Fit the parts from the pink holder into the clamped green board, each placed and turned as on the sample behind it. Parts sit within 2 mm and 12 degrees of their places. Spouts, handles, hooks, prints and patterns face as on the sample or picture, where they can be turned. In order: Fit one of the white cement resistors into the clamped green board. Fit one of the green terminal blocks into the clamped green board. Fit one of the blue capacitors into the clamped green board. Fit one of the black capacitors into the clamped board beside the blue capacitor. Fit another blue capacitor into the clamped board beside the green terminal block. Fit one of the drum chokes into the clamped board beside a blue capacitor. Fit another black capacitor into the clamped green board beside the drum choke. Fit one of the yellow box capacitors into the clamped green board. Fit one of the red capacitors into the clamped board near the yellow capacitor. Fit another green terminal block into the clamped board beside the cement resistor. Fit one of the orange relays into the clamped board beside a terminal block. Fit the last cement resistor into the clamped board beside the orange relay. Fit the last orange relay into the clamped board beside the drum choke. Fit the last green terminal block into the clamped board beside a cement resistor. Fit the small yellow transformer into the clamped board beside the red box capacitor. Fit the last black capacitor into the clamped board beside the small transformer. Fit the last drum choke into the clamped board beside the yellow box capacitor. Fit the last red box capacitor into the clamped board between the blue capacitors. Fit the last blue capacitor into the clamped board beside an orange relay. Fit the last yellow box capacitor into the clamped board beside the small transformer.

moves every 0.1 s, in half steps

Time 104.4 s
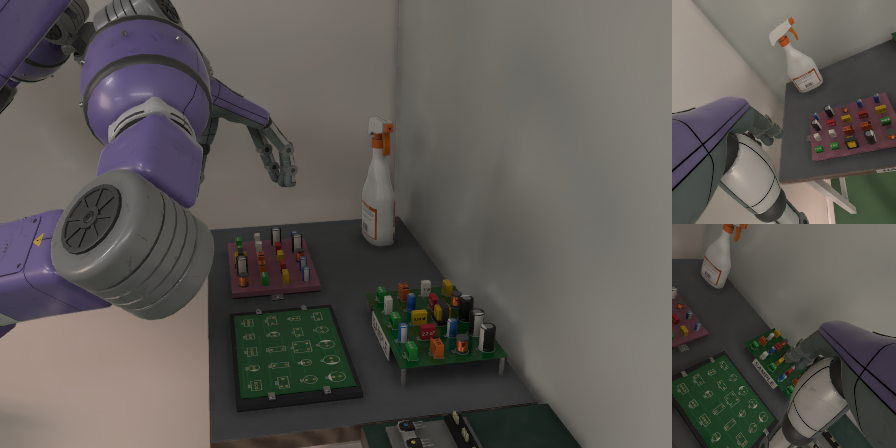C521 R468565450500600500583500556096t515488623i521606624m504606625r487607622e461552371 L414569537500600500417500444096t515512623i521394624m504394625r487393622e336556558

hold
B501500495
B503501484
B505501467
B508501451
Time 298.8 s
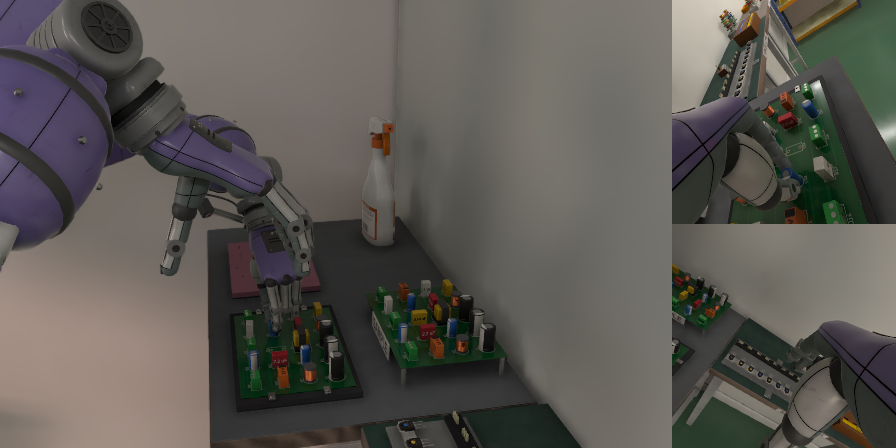C521 R476565394500600500599500517096t515488623i521606624m504606625r487607622e431556328 L475627475502600497456504590004t516467624i516441626m507455563r490457556e413570550

Lt500502500i500498500
Lt500502500i500498500
Lt500504500i499496500
Lt500503500i499496500m500500502r500501502
Lt500501500r500501505
L500498500i500498500m500501507r500501505
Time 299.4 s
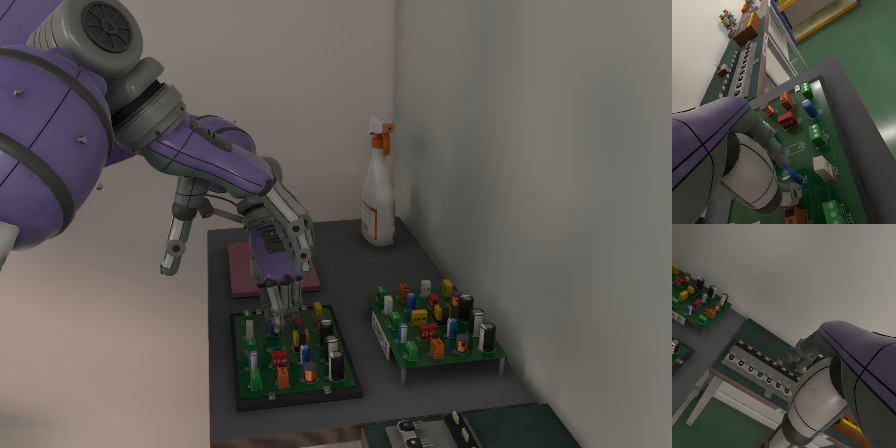C521 R476565394500600500599500517096t515488623i521606624m504606625r487607622e431556328 L475627475502600497456504590010t516471624i515436626m507455564r490458559e413570550

L500486500m500501504r500501506
L500474500t499498501i500501500m499501509r500501506
L501464506500496500500t500496500i501506499m499500506r500501504
L499462516500490500500t500499500i500502500
L497468539498476499500r500500501
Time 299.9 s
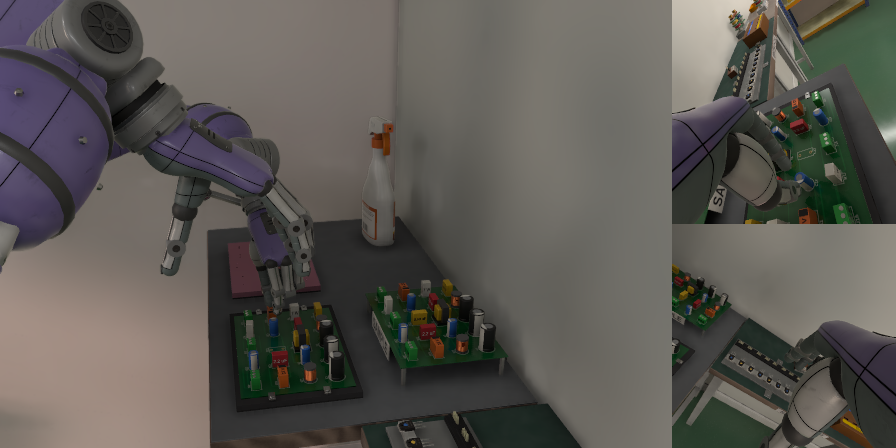C521 R476565394500600500599500517096t515488623i521606624m504606625r487607622e431556328 L475619477502600497452504587006t515468624i516439625m506456574r490460566e411567551

L496478565500462500500e442486531
L495488589500450500500e430490534
L494492600500442500500
L493498609499436502500
L493498612500436500500
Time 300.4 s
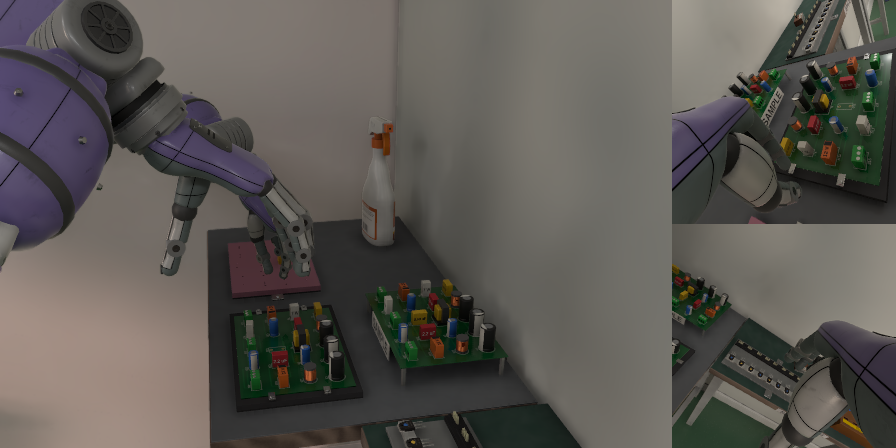C521 R476565394500600500599500517096t515488623i521606624m504606625r487607622e431556328 L473617502503600497416504553007t515469624i516438626m506456574r490460566e393567559

L494500610500436500500
L492500606500438500500
L494502608500436500500
L493504605501438498500
L496510594503444499500
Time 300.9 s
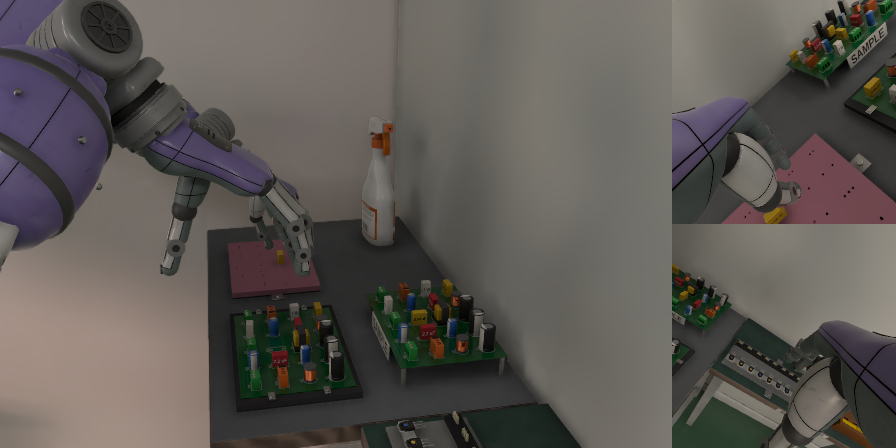C521 R476565394500600500599500517096t515488623i521606624m504606625r487607622e431556328 L471617530505600499400505500007t515469624i516438626m506456574r490460566e377572563

L496512580502452501500
L498512552500470500500
L498510528500484500500
L500506510
hold
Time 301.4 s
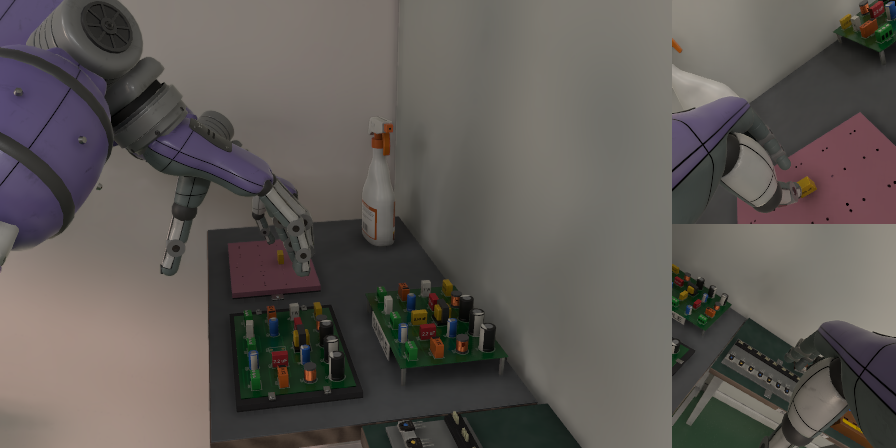C521 R476565394500600500599500517096t515488623i521606624m504606625r487607622e431556328 L471620540505600500402505480007t515469624i516438626m506456574r490460566e374573563

hold
hold
L498512499502500501500
L498524499
L498532499
L500530500
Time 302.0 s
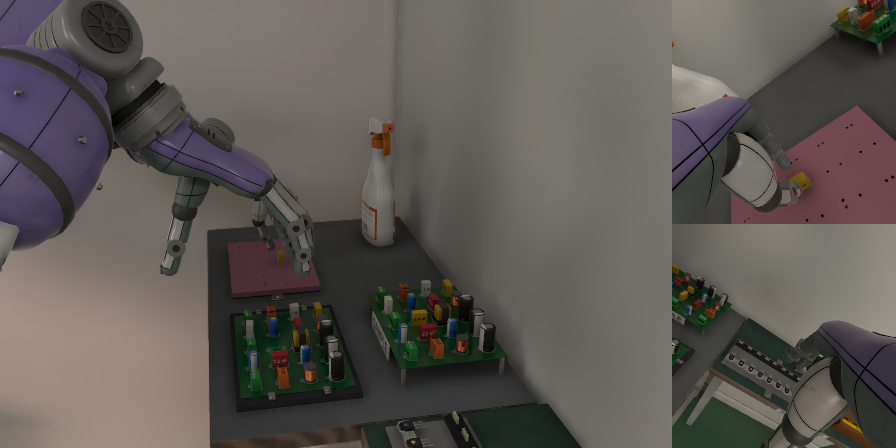C521 R476565394500600500599500517096t515488623i521606624m504606625r487607622e431556328 L471624540504600501402505480007t515469624i516438626m506456574r490460566e374574563

L500524500e503496502
L500516500t500498500i500503500
L500508500t499496500i500506500
L500506500t500496500
Lt500496500i501506500
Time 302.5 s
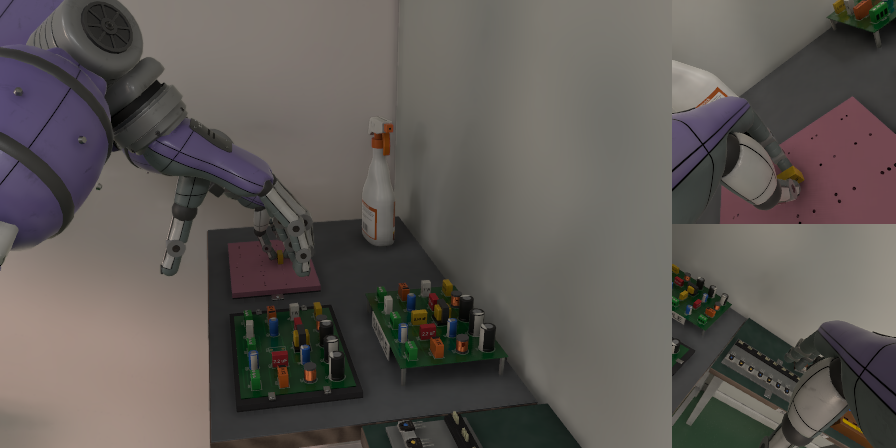C521 R476565394500600500599500517096t515488623i521606624m504606625r487607622e431555328 L471628540504600501402505480002t515466624i516442626m506456574r490460566e375573563

Lt500496500i501506500
Lt500495498i501507497r500500499
Lt501489496i502513495m500500497r500500497
L500500500t502483494i503517492
L500488500t502483494i503516493m500500497r500500497
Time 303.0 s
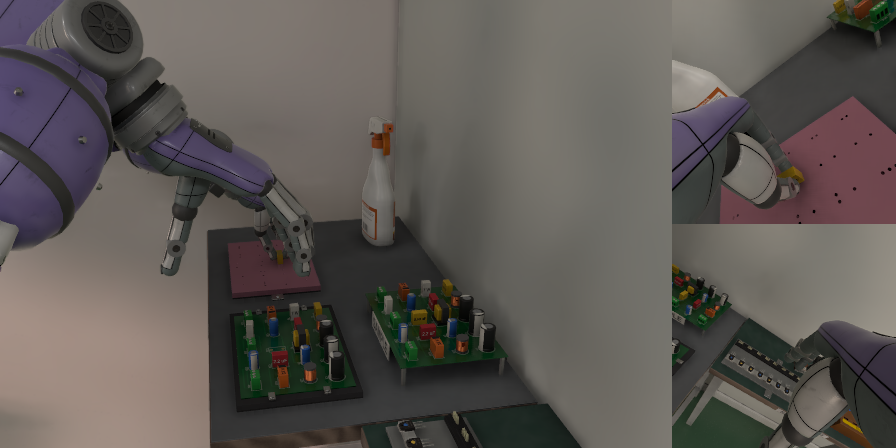C521 R476565394500600500599500517096t515488623i521606624m504606625r487607622e431555328 L471628540504600501402505480000t515465624i516445626m506456572r490459564e375573563

L500474500t502483494i503517493m500500497r500500497
L500458500500502500500m500500497r500500497
L499452497t502483494m500500497r500500497
L501456484500508500500
L503464468500518500500m500500497r500499497
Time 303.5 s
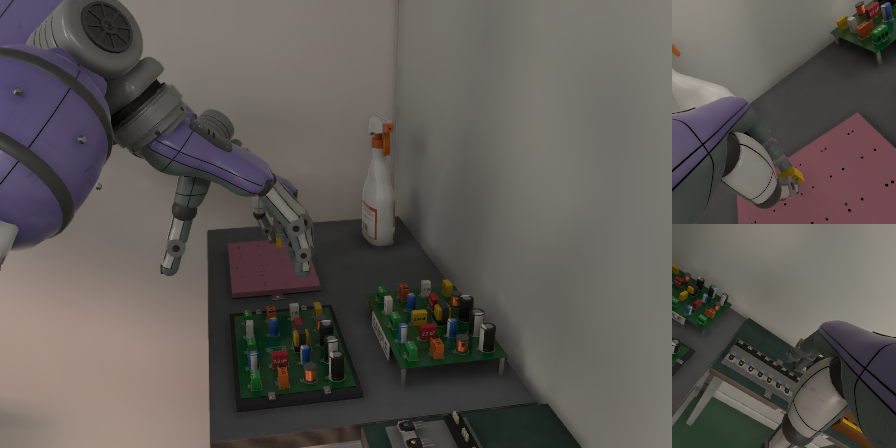C521 R476565394500600500599500517096t515488623i521606624m504606625r487607622e431555328 L471618539505600501402505482000t515465624i516445625m506456568r490459559e374572563

L504474442500536500500
L506484417500550500500
Re498500499 L509492399500560500500m500500497r500499498e538482494
L508498394500564500500
L507498391500566500500
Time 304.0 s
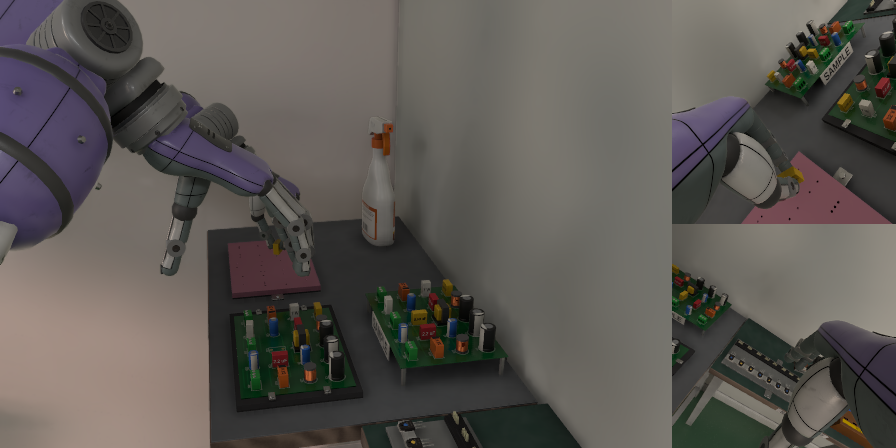C521 R476565394500600500599500517096t515488623i521606624m504606625r487607622e431555328 L472614517505600500404505526000t515465624i516445625m506456564r490458556e382569562

L508500389499566502500
L510500390499566502500
Re498500499 L507502391498566499500e577484473
L508500389498568499500e583486467
L509500392500566500500e586492460
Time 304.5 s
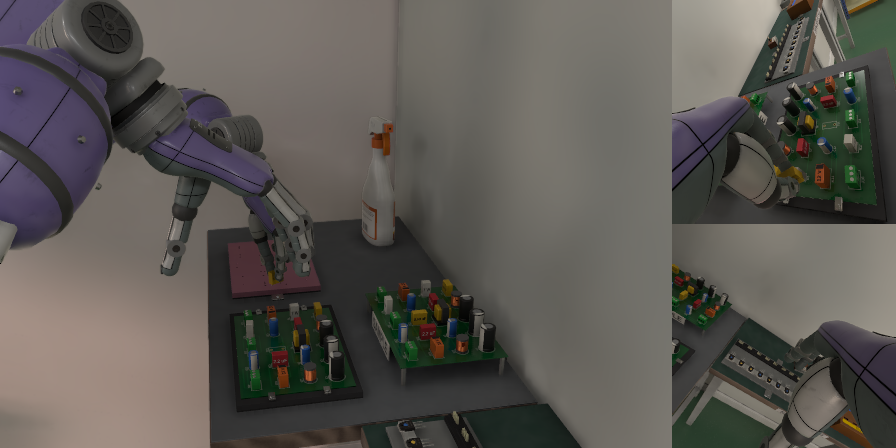C521 R476565394500600500599500517096t515488623i521606624m504606625r487607622e431555328 L474614488503600497436504577000t515465624i516445625m506456563r490458556e402565556

L508506394500564500500e588504454
L507510402498558499500e585510447
L506518421497546501500e569514453
L504524445500534500500
L502532472500518500500
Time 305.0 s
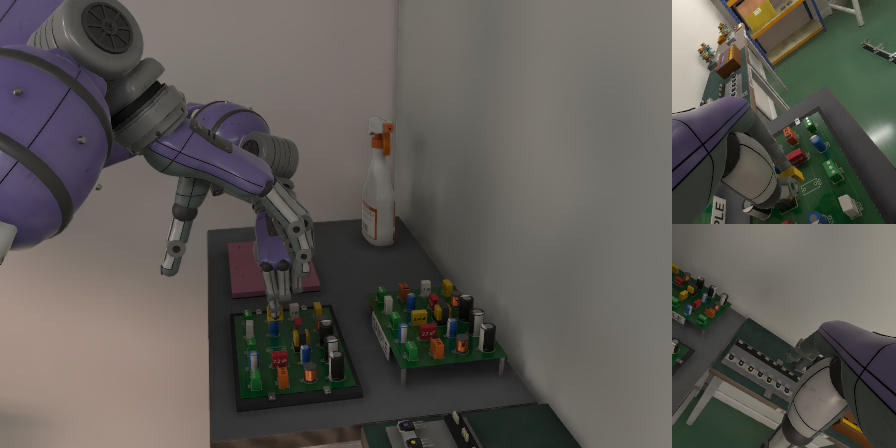C521 R476565394500600500599500517096t515488623i521606624m504606625r487607622e431555328 L476617467501600496475504597000t515465624i516445625m506456563r490458556e421567544

L501536491
L500536500
L499528502
L499516502
hold
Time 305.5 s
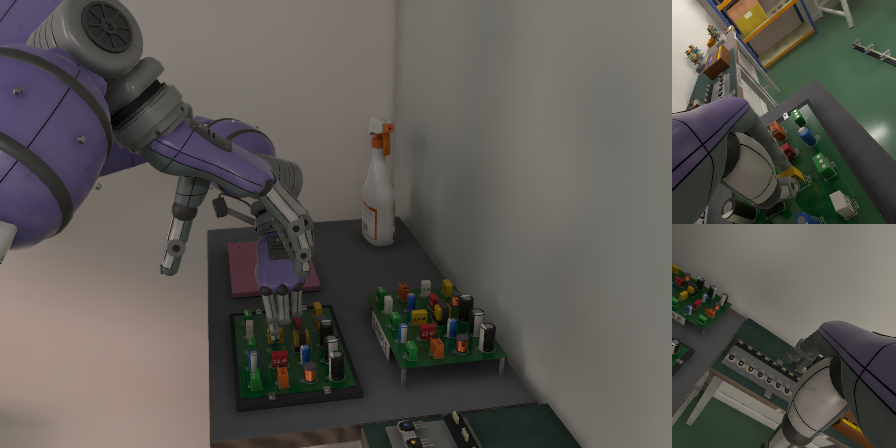C521 R476565394500600500599500517096t515488623i521606624m504606625r487607622e431555328 L476625464501600496480504598000t515465624i516445625m506456563r490458556e423571543

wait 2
L501504498500498500500
L503508499500494500500
L501510498
L500510500
L500512500
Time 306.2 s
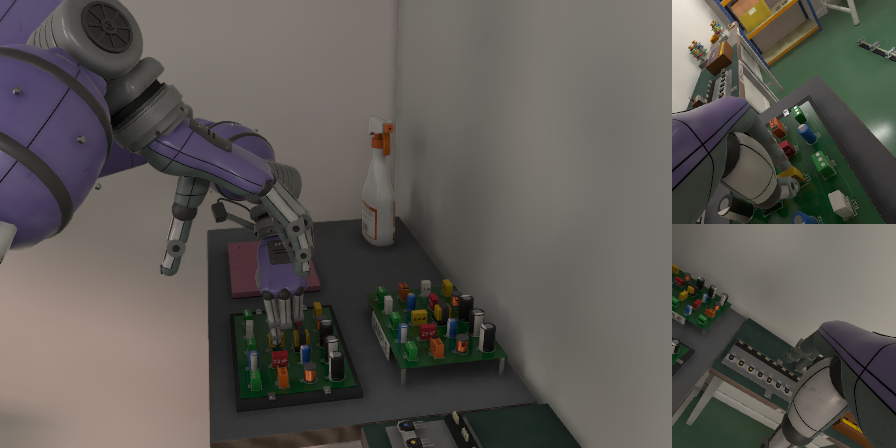C521 R476565394500600500599500517096t515488623i521606624m504606625r487607622e431555328 L476627464501600496477504597000t515465624i516445625m506456563r490458556e423572543

L500512500
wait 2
Lt502487496i502512495m500499499r500499500
L500500500t501496499i501504499m500500499r500499500
Lt500501500i500499500m500501500r500501500
Lt500501500i500499500m500501501r500501500
Lt500502500i500499500
Lt500502500i499498500
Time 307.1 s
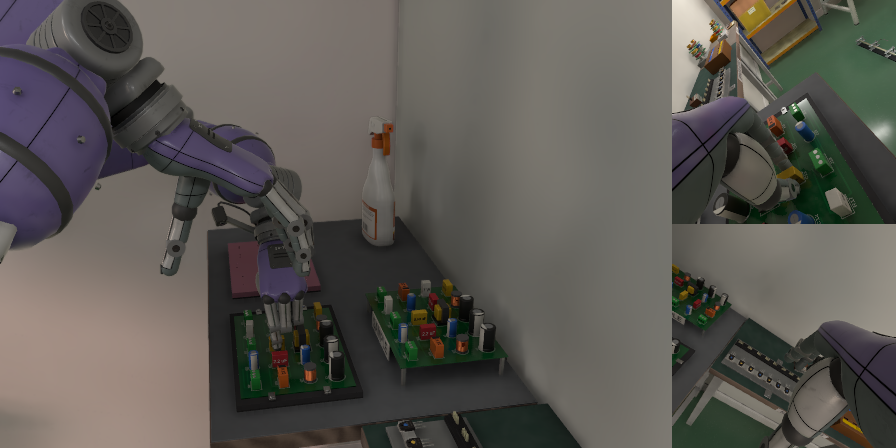C521 R476565394500600500599500517096t515488623i521606624m504606625r487607622e431555328 L476628464501600496477504597002t515466624i516443626m506456564r490458556e423572543

Lt500506500i499493500m500500501r500500502
Lm500501505r500501505
Lt500502500m500500504r500502507
L500498500m500502505r500502506
L500486500m500500506r500501505
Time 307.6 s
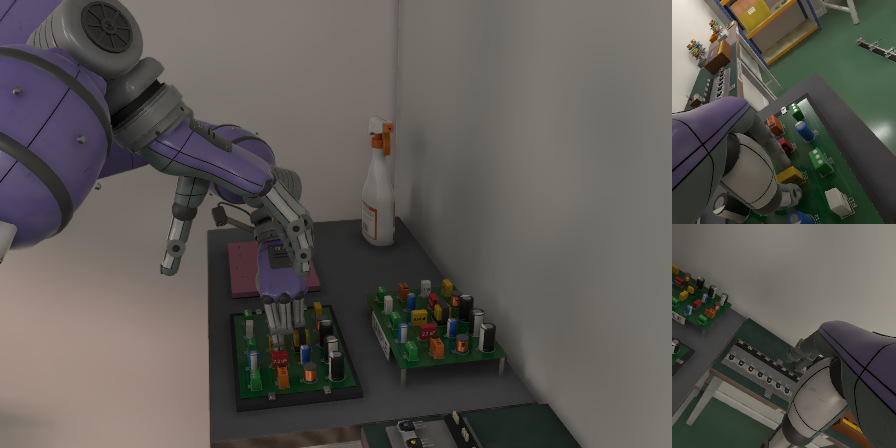C521 R476565394500600500599500517096t515488623i521606624m504606625r487607622e431555328 L476628464501600496477504597010t515471624i515436626m506457568r490460563e423572543

L500472500t500501500i500498499r500500503e497480501
L500460500500498500500t500507500i500493499m500499504
L499454502500496500500t500513500i500487500
L496458509500486500500t500517500i499484500r500500501
L494462520500474500500t500518500i499483500
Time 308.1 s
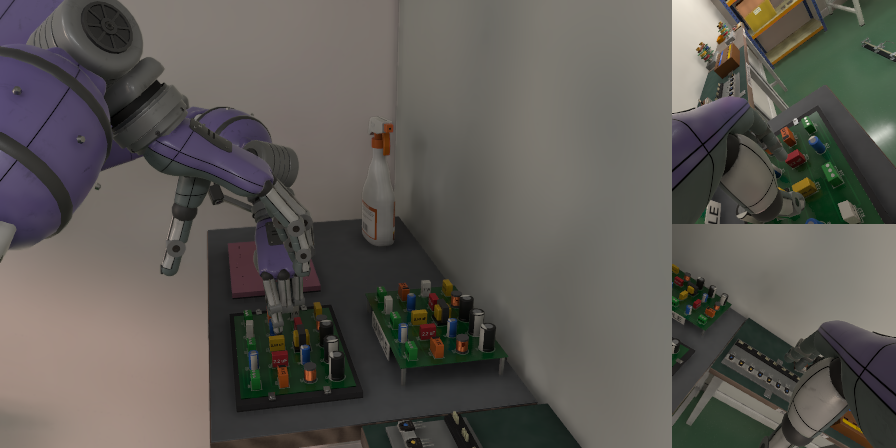C521 R476565394500600500599500517096t515488623i521606624m504606625r487607622e430555328 L476618465502600496473504596027t515482624i515423625m506457574r490460566e421567544

L490462532502458501500t500518500i500483500
L487458540503444502500t500518500i500482500e449456528
L484454545503436502500t501518499i501484499
L483454546502434501500i501489498e449476525
L484456547502434501500e454492524
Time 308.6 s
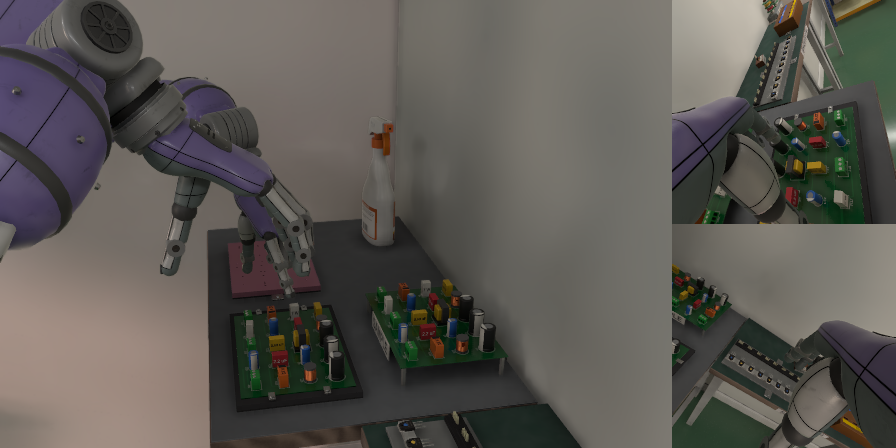C521 R476565394500600500599500517096t515488623i521606624m504606625r487607622e430555328 L473607475502600499431502572069t515510624i515396624m506457574r490460566e408558551

L484458547501434503500t500502499e464496517
L486462541501440503500e478504511
L488466535501448503500e484502509
L491478523501466503500e497502501
L496486512502482501500
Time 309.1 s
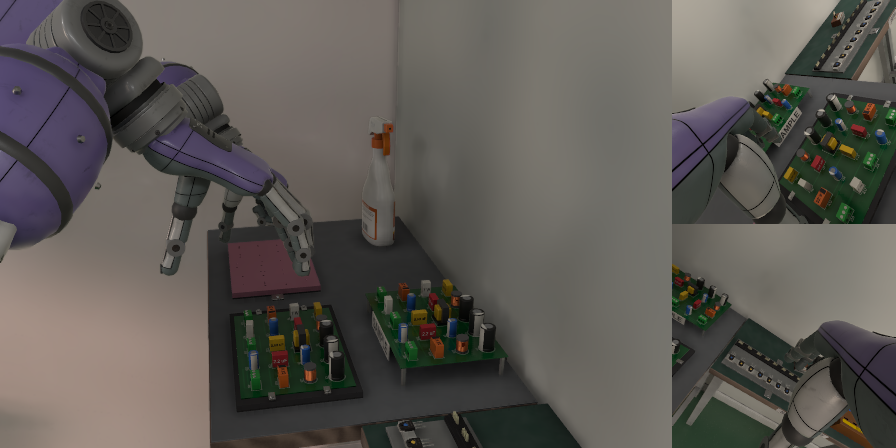C521 R476564394500600500599500517096t515488623i521606624m504606625r487607622e431555328 L469598485501600500405501532070t515512623i516398625m506457574r490460566e402559555

L499494504502494501500
hold
hold
hold
hold
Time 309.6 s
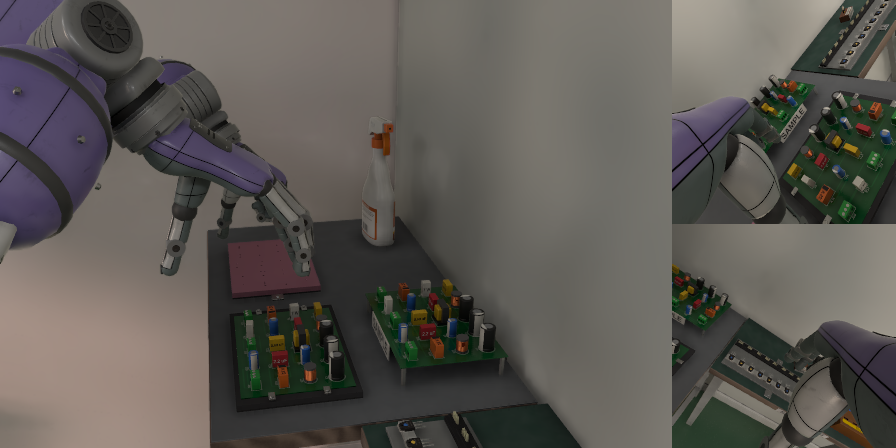C521 R476565394500600500599500517096t515488623i521606624m504606625r487607622e431555328 L469597486500600500404500529070t515512623i516398625m506457574r490460566e402558554

hold
hold
hold
hold
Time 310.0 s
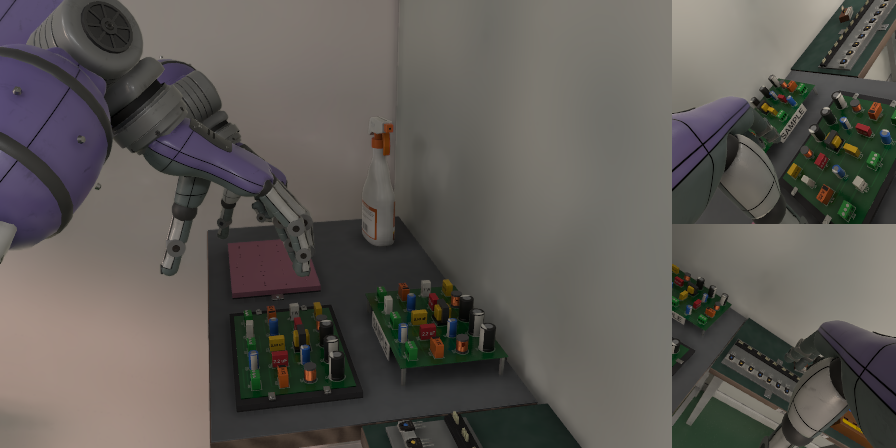C521 R476565394500600500599500517096t515488623i521606624m504606625r487607622e431555328 L469597486500600500404500529070t515512623i516398625m506457574r490460566e402558554

hold
hold
hold
hold
hold
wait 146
done
